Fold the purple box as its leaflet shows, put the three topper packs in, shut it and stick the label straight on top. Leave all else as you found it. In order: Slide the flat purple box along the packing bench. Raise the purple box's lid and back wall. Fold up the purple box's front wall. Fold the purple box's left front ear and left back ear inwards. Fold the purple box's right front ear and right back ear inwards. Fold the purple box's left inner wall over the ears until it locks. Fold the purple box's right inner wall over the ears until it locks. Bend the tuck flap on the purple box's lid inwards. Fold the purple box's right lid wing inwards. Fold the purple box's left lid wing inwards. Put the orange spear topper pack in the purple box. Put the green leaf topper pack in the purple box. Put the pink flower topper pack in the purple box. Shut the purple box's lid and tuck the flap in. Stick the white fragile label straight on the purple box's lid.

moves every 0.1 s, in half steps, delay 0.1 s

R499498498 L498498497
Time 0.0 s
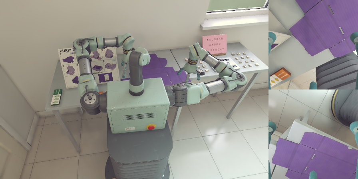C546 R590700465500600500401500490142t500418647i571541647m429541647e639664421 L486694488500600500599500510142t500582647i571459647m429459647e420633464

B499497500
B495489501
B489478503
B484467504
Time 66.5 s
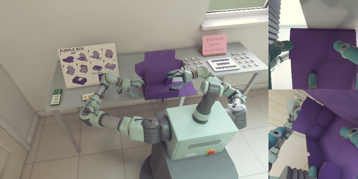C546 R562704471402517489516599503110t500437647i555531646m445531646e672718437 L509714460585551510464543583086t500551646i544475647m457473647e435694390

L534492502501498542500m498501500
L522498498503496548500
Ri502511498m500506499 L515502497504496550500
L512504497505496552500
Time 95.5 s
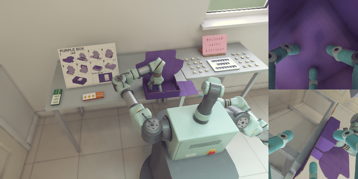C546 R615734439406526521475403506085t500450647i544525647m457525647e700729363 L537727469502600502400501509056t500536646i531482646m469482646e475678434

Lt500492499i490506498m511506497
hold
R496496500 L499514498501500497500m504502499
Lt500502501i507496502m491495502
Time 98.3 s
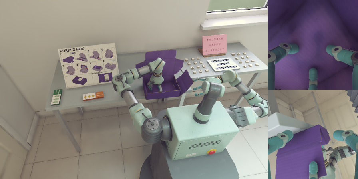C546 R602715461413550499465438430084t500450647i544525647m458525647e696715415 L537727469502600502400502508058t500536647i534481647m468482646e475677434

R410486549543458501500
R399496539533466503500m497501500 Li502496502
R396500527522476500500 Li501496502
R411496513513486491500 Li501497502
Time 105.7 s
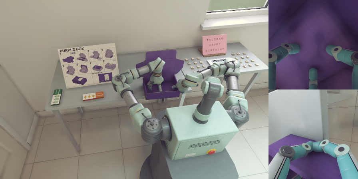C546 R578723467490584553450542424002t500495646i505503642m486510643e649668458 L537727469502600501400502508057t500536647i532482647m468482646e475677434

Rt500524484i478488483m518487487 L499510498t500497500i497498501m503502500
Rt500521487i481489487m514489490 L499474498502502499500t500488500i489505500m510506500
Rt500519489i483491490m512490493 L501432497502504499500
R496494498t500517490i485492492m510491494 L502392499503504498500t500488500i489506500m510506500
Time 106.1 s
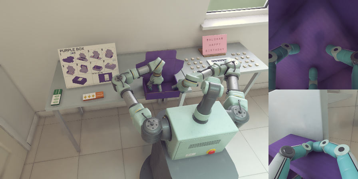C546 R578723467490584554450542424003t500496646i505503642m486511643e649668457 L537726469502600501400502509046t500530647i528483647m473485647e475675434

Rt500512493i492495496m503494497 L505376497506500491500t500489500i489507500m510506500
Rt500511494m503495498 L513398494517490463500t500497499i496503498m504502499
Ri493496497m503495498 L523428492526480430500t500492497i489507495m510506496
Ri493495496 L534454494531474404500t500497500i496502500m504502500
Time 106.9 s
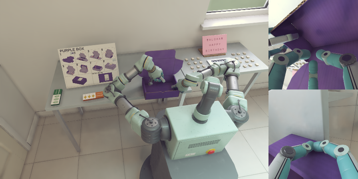C546 R577723467489584554450542424004t500495647i505504643m484511644e650668457 L549702469563574525424565500014t500516646i513493645m487492646e464701424

R502502499 L619514533486494438500t500499500i498501500m502501500
R502504499 L622510538486498459500t500497499i495503498m505503498
R501504497 L618508538486500475500t500495498i493504496m507504496
L584512527491500487500t500503501i504498502m496498502
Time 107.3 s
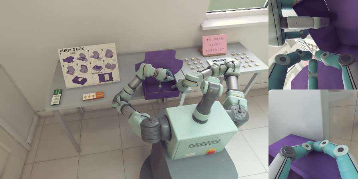C546 R577723467489584554450542424005t500495647i505504644m484511644e649668458 L569703475584549523451587491006t500512645i509495644m491495644e479717427

L542522513t500505502
L511530502t500506503m493496504
Rt500513494i492494495m506495497 L499532498
Rt500511494i493495496m505497497 L499532498
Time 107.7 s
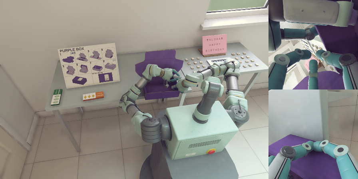C546 R577724467489584554450542424005t500495647i505503644m483510644e649669458 L577707478586546522455589489012t500512645i513493646m487493646e484720427

Rt500512494i492495496 L501536497t500506503i501499501
Rt500513492i491494494m507495496 L503532498t500511505
Rt500515492i489493494m508494496 Lt500516507
Rt500515491i488493493m509494495 Lt500522510
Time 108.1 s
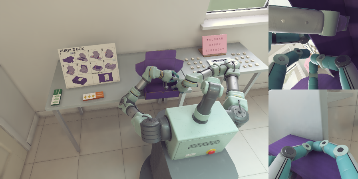C546 R577724467489584554450542424004t500495647i505503644m484510644e650669458 L577709478586546522455589489006t500501639i514492647m486492647e484722426

Rt500516491 Lt500526511
Rm509494495 Lt500529512
Lt500532512
Lt500535512
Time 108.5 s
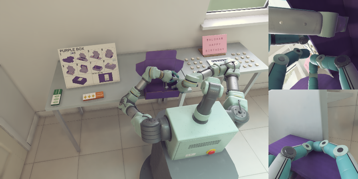C546 R577724467489584554450542424004t500495647i505504644m484510644e650669458 L577709478586546522455589490007t500503641i514492647m486492647e484722426

Lt500537511
Lt500539511
Rt500522486i481488486m517489490 L493504497t500540511
Rt500527481i475485479m524485484 L478470495t500541510
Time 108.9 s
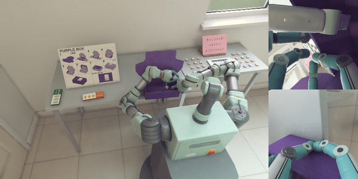C546 R577724467489584554450542424003t500496647i505504644m484510644e650669458 L576708478586546523455589490010t500508643i514492647m486492647e483721426

R499498506t500528480i474484478m524485483 L456448495512504511500t500541509
R496498517 L432446499543512527500
R494498528500498500500 L420456502574522545500t500523503
R491498534m523484483 L421466506592532557500t500489499
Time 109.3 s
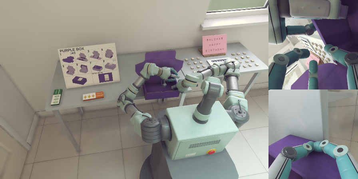C546 R577724469489584553450542424002t500496647i505503643m485510643e650669458 L569701478582550525447585502035t500545652i514492647m486492647e475712427

R491498534 L424476508596540567500t500474496
R491498534500498500500 L431482511593548573500t500472495
R491498534 L435488514586556578500t500482495
R491498534500496500500 L439492513578562580500
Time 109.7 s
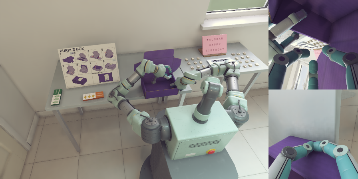C546 R575724475489584553452542423002t500496647i505503643m486510643e650670458 L555698480566563540429536560018t500519648i514492647m486492647e464696425

R491498534 L442496514569570581500
R491498534 L448500512562576581500
R493498533501498502500 L453504512555582581500
R493498533 L456510509549586583500
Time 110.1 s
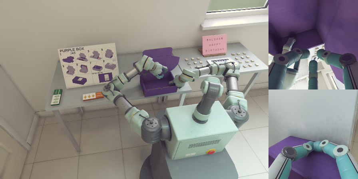C546 R574724481488584553453542422002t500496647i505503644m486510643e650671458 L546698483553574542452485587016t500516646i514492647m486492647e460680424

R494498528501498502500 L456516509543590582500
L459522510538594580500
L464540511532588572500
L468564513523578561500
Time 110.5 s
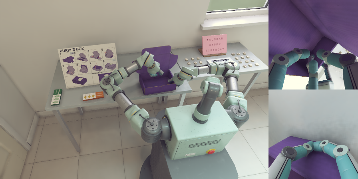C546 R573724485487584553454542422002t500496647i505503644m486510643e650672458 L538702485536585539515454587016t500516646i514492647m486492647e461669424

L477594512516556542500
L486616511508532523500
L495612508
L499582503
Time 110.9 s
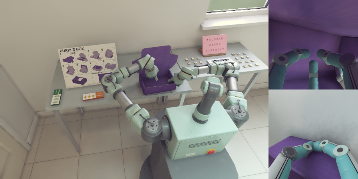C546 R573724485487584553454542422002t500496647i505503643m486510643e650672458 L534718487527589537552455572016t500516646i514492647m486492647e461674425

L500548500501500502500
L501528497
L501520497
hold
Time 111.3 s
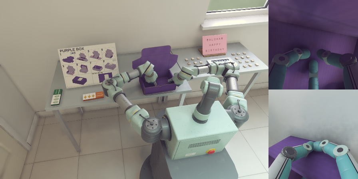C546 R573724485487584553454542422002t500496647i505503644m486510643e650672458 L534726488527589537553454572015t500516646i514493646m487493646e461678425

Lm499498501
Li501496501m499496501
Lm499496502
Li501495502m499495502
Li501494502
Rt500521486i479488484m518488488 Lm498494503
Rt500508496i492496496m506496497 Li501493503m498493503
Rt500499500i501500500m499500500
Rt500498500i502501500m498501500 Li501493503m498493503
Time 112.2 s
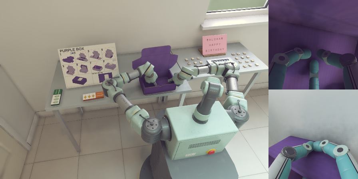C546 R573724485487584553454542422004t500495648i506503644m485511644e650672458 L534727488526589538553454571014t500516646i513494646m487494646e461678425

Rt500498499i503502500m498501500 Lm498493503
Rt500497499i503503500m497502500 Li502493503m497492503
Rt500488498i511507502m487507502 Li502492503
Rt500477499i522513502m478511502 Lm497492503
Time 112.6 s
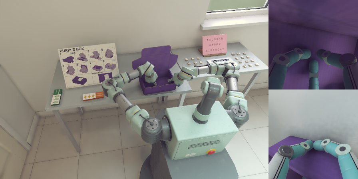C546 R573724485487584553453542422015t500490647i510506644m480513644e650672458 L534726488526589538553454571014t500516646i513493646m487493646e461678425

Rt500474500i527516502m473514502 Lm497492503
Rt500472500i523514501m477512501 Li503492503m497492503
Rm487507500 Lm497491503
Ri509505501m496502500 Li503492503
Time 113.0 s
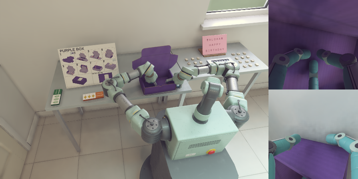C546 R573724485487584553453542422073t500458647i533519645m453527647e650672458 L534726488527589538553454571014t500516646i513493646m487493646e461678425

Ri509505501m502498500 Lm496491503
Ri510506501m504497500 Li504491503
R502494499i511506501m506496500
R503458493i511507501m506496500
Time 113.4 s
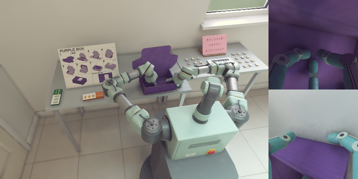C546 R573723485487584553453542422075t500454647i535520645m456525647e650672458 L534726488527589538553454571015t500516646i513493646m487493646e461678425

R508416490i511507502
R512380490500498500500i505504501 Lm496491504
R517368494498494501500i497499500 Li505491503
R524372508495474503500i495497499m501500500 Lm495491504
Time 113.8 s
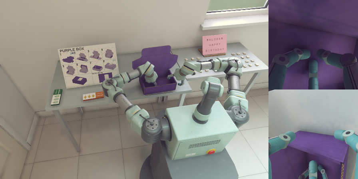C546 R575707484486584553454542422079t500454647i545526647m460523647e652662456 L534726488527589538553454571015t500516646i513492646m487492646e461678425

R532382524492450505500
R539402542492424510500i497498500
R540424550496406517500 Lm494490503
R538448554504400524500
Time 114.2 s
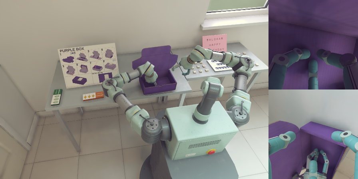C546 R580689490461584537490536407075t500454647i540523647m460523647e665660450 L534726488527589538553454571015t500516646i514492647m487492646e461678425

R533462555511402528500
R529474553519408533500 Lm493491504
R526480552526412536500 Li505492503
R515474560529422534500
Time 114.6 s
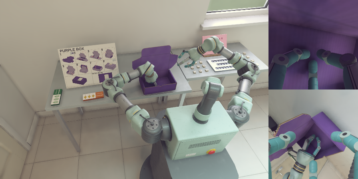C546 R584684497435574518527545415075t500454647i539523647m461523647e673669447 L534726488527589538553454571015t500516646i513492646m487492646e461678425

R500458569532434527500
R480444575535444520500 Lm493491504
R468440576540446517500 Lm492491504
R461448568546448516500 Li506492503
